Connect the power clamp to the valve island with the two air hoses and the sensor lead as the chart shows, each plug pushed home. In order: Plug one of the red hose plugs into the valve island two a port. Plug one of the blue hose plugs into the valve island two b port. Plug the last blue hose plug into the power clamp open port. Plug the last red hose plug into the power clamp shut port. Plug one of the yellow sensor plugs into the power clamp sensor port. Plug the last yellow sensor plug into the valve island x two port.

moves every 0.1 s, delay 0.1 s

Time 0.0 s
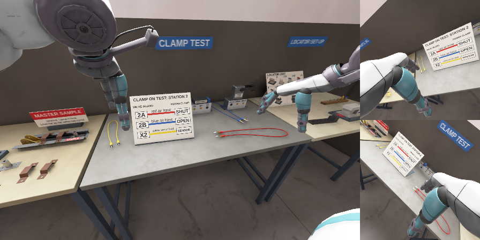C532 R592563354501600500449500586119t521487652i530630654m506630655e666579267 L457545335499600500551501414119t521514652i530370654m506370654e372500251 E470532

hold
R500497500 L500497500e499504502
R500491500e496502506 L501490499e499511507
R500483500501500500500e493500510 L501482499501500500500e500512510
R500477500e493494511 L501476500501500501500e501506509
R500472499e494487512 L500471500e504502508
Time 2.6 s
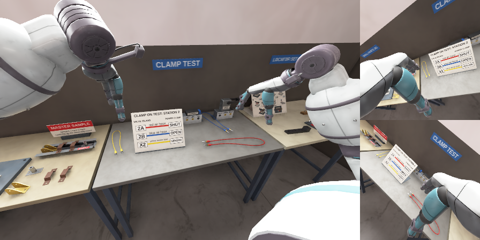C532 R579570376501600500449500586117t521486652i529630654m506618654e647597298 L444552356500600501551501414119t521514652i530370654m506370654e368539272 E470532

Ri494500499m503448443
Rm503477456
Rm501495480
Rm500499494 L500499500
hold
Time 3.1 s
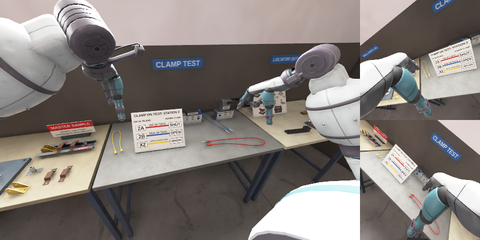C532 R579570376501600500449500586085t521486652i522629653m509555594e647597298 L444552356500600501551501414119t521514652i530370654m506370654e368539272 E470532

hold
hold
hold
R501497500500501500500t500503501i500490502 L492494496e493488490
R501496500499502501500t500506501i500487502e506492497 L482491492e485476478
R500504499499502502500t500509501i500486501e508494490 L466496484501500501500e473472459
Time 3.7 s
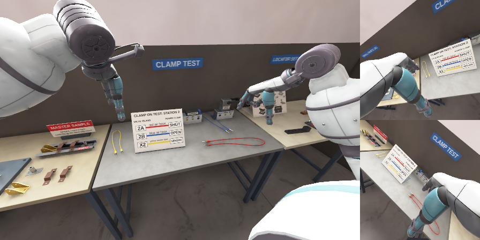C532 R580570375501600500450500586083t521487652i522626653m508554593e647597298 L443551356500600501551501414119t521514652i530370654m506370654e367537271 E470532

R499517498499502502500t500510500i500489500e505505485 L454509478e467489450
R499528498499503502500t500510500i500490500 L447516475502500501500e465507447
R499533499499504503500t500510500i500490497 L446518476e468517447
R500536501498505503500t500510500i501490491 L447519477502500501500e472519446
R501536501498504503500t500510500i502490486 L449519478502500501500e475518445
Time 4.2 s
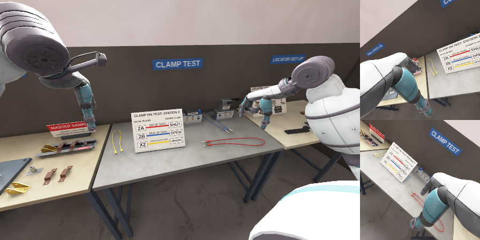C532 R579579375497600498454500589057t522502653i522605654m508554593e648601291 L421555346498600503551504414119t521514652i530370654m506370654e352534248 E470532

R501536500499504503500t500509495i502491485 L450520477e478518444
R501536500499504503500t501511487i502492490 L449520476501500501500e481520445
R500534500499504503500t502510483i502491496 L448519476502500501500e485522444
R500536499499504503500t501509485i501490499 L448522476502500501500
R500535500499504503500t501508492i501495500 L448520477
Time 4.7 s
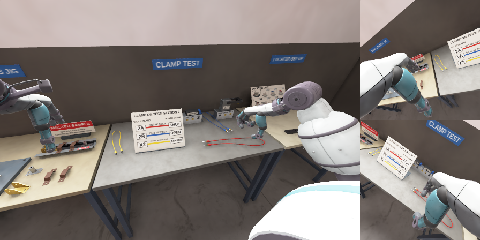C532 R579597375490599495460500592031t523520641i525588635m508554593e645613280 L394565334496600506550507414119t521514652i530370654m506370654e342544219 E470532

R501537500499504503500t500509497i500496500 L449520477502499501500
R501537500499504503500t500508500 L449522477502499501500
R501536499499504503500t500504500i500498500 L449521477502500501500e500505445
R500535499499504503500t500502500 L448520477502500501500
R501534500500504502500t500502500 L449520477502500501500
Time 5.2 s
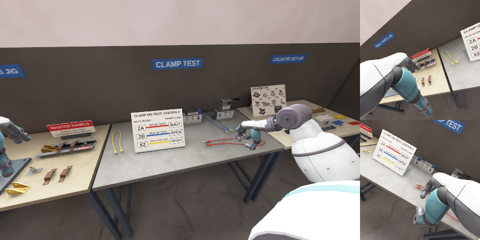C532 R579616375484599494467500594015t524533633i526581635m508554593e640624269 L368576322494599509550511414119t521514652i530370654m506370654e339551190 E470532

R500532500500503502500t501500500 L450521477502500501500
R500527500500503502500t501501499i501497499m500500499 L452520478502500501500
R500523500499503502500t500501500i500499500m500500501 L457517481502499501500
R501521500499503502500t500501500i500499500m500500501 L466514485
R501513501t500502500i500501500 L480508492
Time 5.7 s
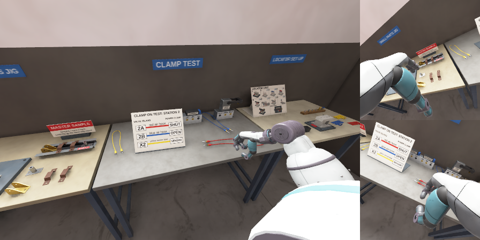C532 R579631375480598494473500596012t524534633i526579635m508554593e635631260 L343586311493599512550514415119t521514652i530370654m506370654e342552168 E470532

R500506501i500501500
Rt500501500
R500500500m500500499
L500500500
hold
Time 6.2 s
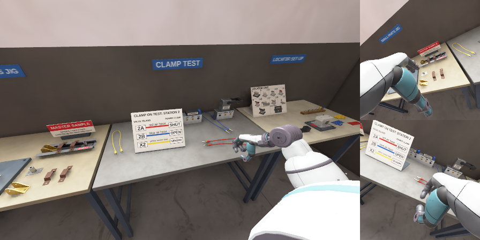C532 R579634375478597494474500597011t525536633i526580635m508554593e633633258 L338588309492599513551515415119t521514652i530370654m506370654e343552165 E470532

hold
R500499500
hold
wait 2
B504499496
B515498484
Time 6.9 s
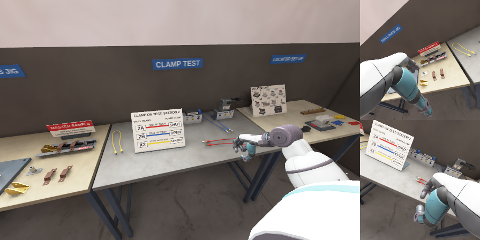C532 R579634375478597494474500597011t525536633i526580635m508554593e633632258 L338588309492599513551515415119t521514652i530370654m506370654e343552165 E470532

R500501501 B531495466
B545492450
L497505509499500500500 B555489440
B558488436
B555489439
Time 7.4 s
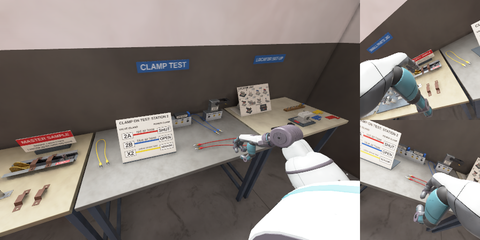C532 R579634375478598495474500597011t525536633i526580635m508554593e634633259 L338588309492599513551515415119t521514652i530370654m506370654e343552165 E470532

B546491449
B532494464
B516497482
hold
hold
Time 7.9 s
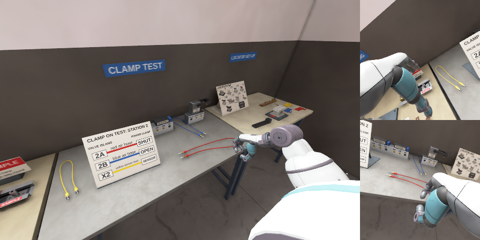C533 R579634375478597494474500597011t524536633i526580635m508554593e634632256 L338589308492599512551514415119t521514652i530370654m506370654e344552163 E470532

hold
hold
L500502504
hold
hold
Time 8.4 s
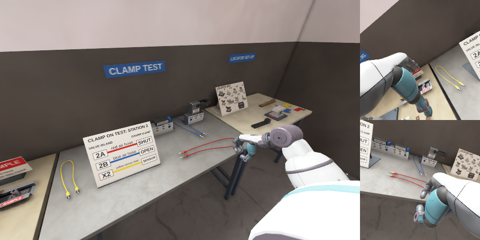C532 R579634375478597494474500597011t524536633i526580635m508554593e633633258 L338588309492599513551515415119t521514652i530370654m506370654e343552165 E470532

hold
hold
hold
R486505509500499501500
R471511517499498502500
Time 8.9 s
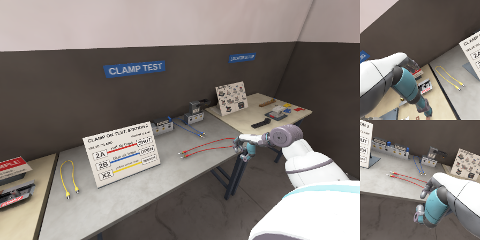C532 R579634375478597494474500597011t524536633i526580635m508554593e633633259 L338588309492599513551515415119t521514652i530370654m506370654e343552165 E470532

R458515524499498503500
R453517527499498503500
R449518529500497503500
R447518530500497504500
R446519530500497504500e472512536
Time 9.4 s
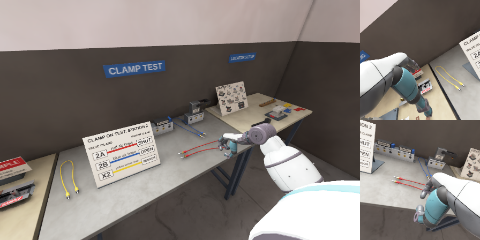C532 R559641386475596491470501595011t524536633i526580635m508554593e628635273 L338588309492599513551515415119t521514652i530370654m506370654e343552165 E470532

R446520530499497504500e467513535
R446521530499498504500
R446520531500498504500
R447523529500497504500
R450525527500497504500
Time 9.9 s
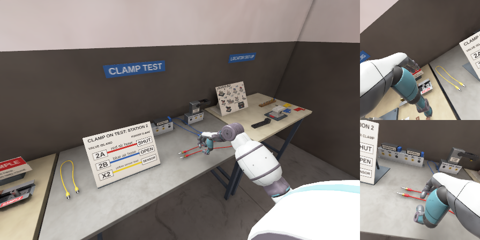C532 R531651402469594487465501594011t524536633i526580635m508554593e612640292 L338588309492599513551515415119t521514652i530370654m506370654e343552165 E470532

R463528520
R478529512501500502500
R491519505
R498507501501500501500
R500500500
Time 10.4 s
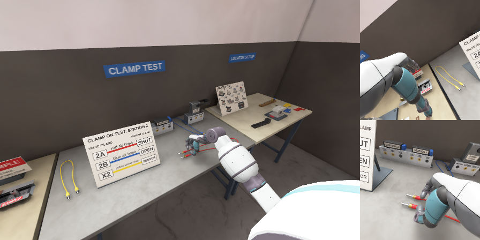C532 R515664411466593485462501593011t524536633i526580635m508554593e599644299 L338589309492599513551515415119t521514652i530370654m506370654e343552165 E470532

hold
hold
hold
hold
R500501501
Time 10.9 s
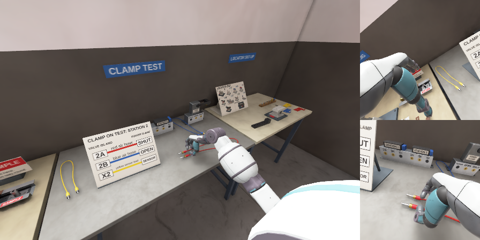C532 R515664411466593486462500593011t524536633i526580635m508554593e599644299 L338588309492599513551515415119t521514652i530370654m506370654e343552165 E470532

hold
hold
hold
R494512493500496500500t499496500i499504500
R489523488500493500500t500496500
R491524487
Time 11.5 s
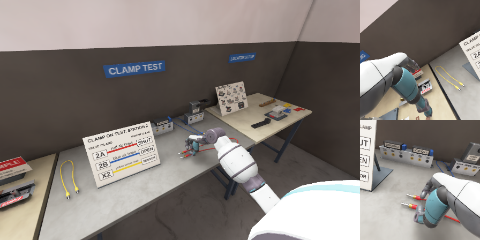C532 R514665410466593486460500592012t524535633i526581635m508554593e599644299 L338588309492599513551515415119t521514652i530370654m506370654e343552165 E470532

R497514491500498500500
R501508493t500499500i500501500
R503509493
R502510495
R501511497
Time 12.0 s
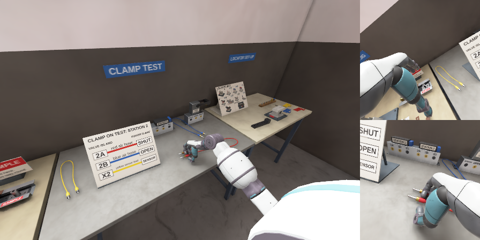C532 R512672406466593485456499590018t524532633i526585635m508554593e599646295 L338588309492599513551515415119t521514652i530370654m506370654e343552165 E470532

hold
Ri499500501
hold
Ri499500502
hold
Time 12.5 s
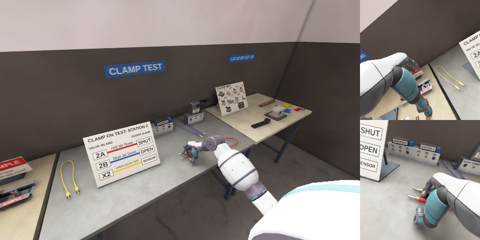C532 R512673406466593487456497590017t524532633i526584634m508554593e600646294 L338589309492599513551515415119t521514652i530370654m506370654e343552166 E470532

Ri499501502
hold
R499508500i499503501
R499502500
R499497500
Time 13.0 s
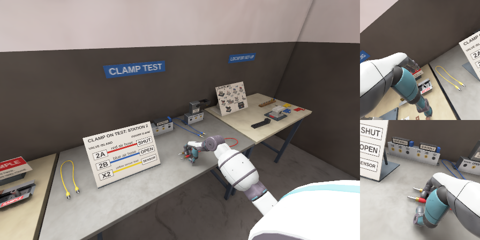C532 R512673405466593487456497590017t524532633i526583635m508554593e600646294 L338589309492599513551515415119t521514652i530370654m506370654e343552166 E470532

Ri499503501
hold
R501502498i500499499
R502505496
R503508495
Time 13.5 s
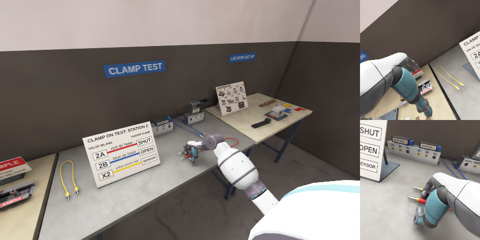C532 R512672404467593484456500590018t524532633i525586636m508554593e600646294 L338588309492599513551515415119t521514652i530370654m506370654e343552165 E470532

R502508496
R501506498
hold
hold
Rt500503500i501497500
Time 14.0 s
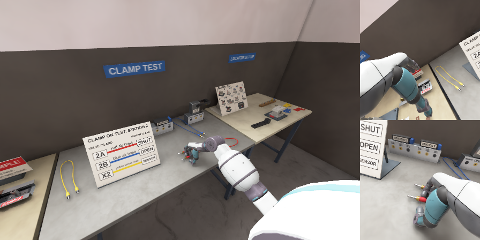C532 R513674403467593484456500590018t524532633i525585635m508554593e601646293 L338588309492599513551515415119t521514652i530370654m506370654e343552165 E470532

Rt500504500i501496500
Ri501496501
Rt499503501i500496501
Ri500496501
Rt499502500i500495500
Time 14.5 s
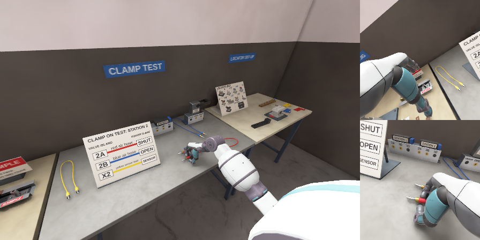C532 R513674403467593484456500590011t525535633i526579635m508554593e601646293 L338588309492599513551515415119t521514652i530370654m506370654e343552165 E470532

Rt499503500i500495500
Ri500495500
R500502500t500503500i501495500
R500501500t500503500i501495500
R500499500t500503501i501495500e497502499
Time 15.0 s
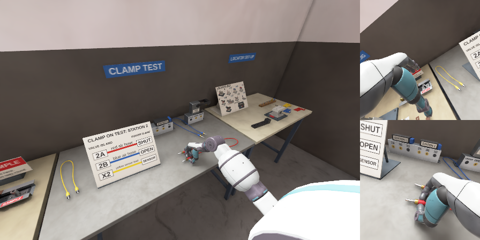C532 R513674403467593484456500590004t525539633i527572635m508554593e601646293 L338588309492599513551515415119t521514652i530370654m506370654e343552165 E470532

R500496500t500502499i500497498
R499491500t501509495i502491494m500500497
R499485500t501513494i502489493m500499496
R500480500t500508496i501493496m500500496
R501477500t501508497i501493497m500500496
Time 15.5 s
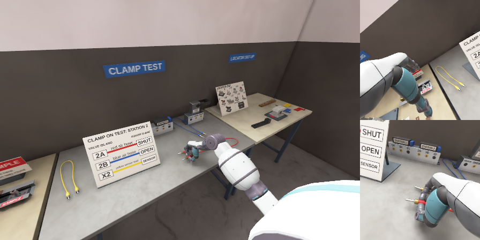C532 R513669403467593484456500590000t524541632i527570634m509554589e600646293 L338588309492599513551515415119t521514652i530370654m506370654e343552165 E470532

R501480500m500500496
R500489501m500500496
hold
Rm500500496
hold
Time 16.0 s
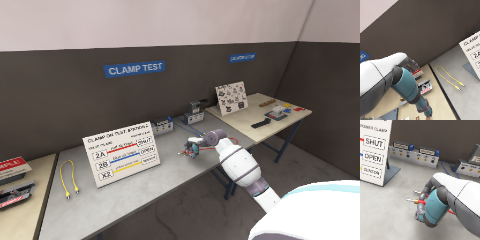C532 R513663403467593484456500590001t524541632i528570635m509554584e602644296 L338588309492599513551515415119t521514652i530370654m506370654e343552165 E470532

R496500503499503499500m500500497
R490499508496509498500m500501498
R483498514493515497500t501509497i501491496m500501498
R477498519491519496500m500501499
R474498522490522495500t501511495i502490495
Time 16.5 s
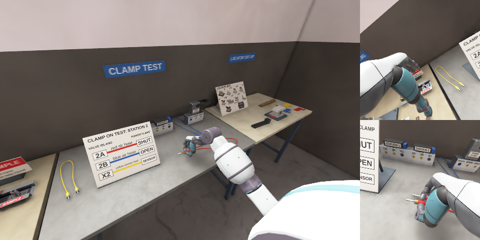C532 R509663407467593482470508595001t524541633i527570635m509555579e596645299 L338588309492599513551515415119t521514652i530370654m506370654e343552165 E470532

R472498523489524495500t502513494i503488494
R472497523489524496500t502515493i503486492
R472497523488524497500t502517492i502485491
R473497524488524499500t503519491i501484490
R473498524489524500500i500484490
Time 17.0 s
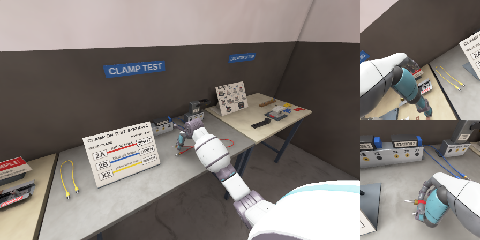C532 R495661419463590477511529595000t523541633i530569635m509555579e573645313 L338588309492599513551515415119t521514652i530370654m506370654e343552165 E470532

R472498523489524500500
R471498523489524501500i503484491
R472497523489524503500
R472498523489524504500
R472499524490524505500
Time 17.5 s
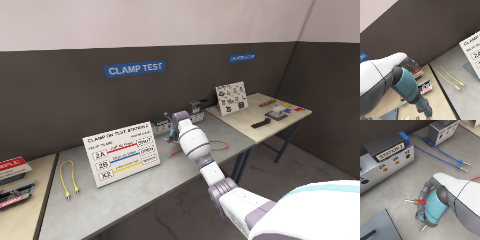C532 R480659431449583478546548575000t523542633i529569635m509555579e548640324 L338588309492599513551515415119t521514652i530370654m506370654e343552165 E470532

R472499524491524505500
R472500524492523506500e467480517
R471501525492523507500e479478520
R475506524494520507500e490478520
R481511522496515505500e492481516
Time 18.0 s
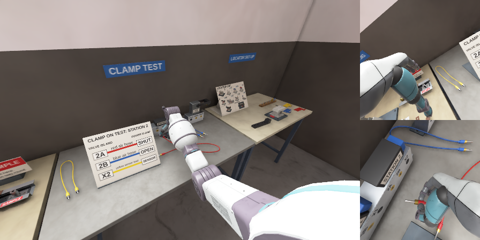C532 R465659443433573488563565542000t523542633i529569635m509555579e530629333 L338588309492599513551515415119t521514652i530370654m506370654e343552165 E470532

R488512516498509503500e493487509
Rt505518491e495495503
hold
Rt505517491i501486492
Rt505513493i501489494m500501498
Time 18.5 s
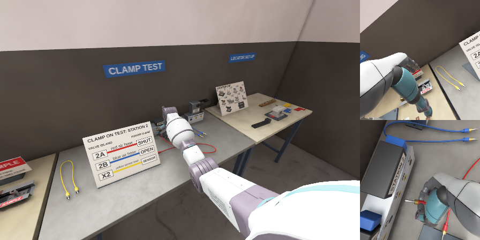C532 R460662449429570494565568533000t524542633i529569635m509555579e527623338 L338588309492599513551515415119t521514652i530370654m506370654e343552165 E470532

Rt504509496i499493497
Rt503508496
Rm500500501
Ri501493496
hold
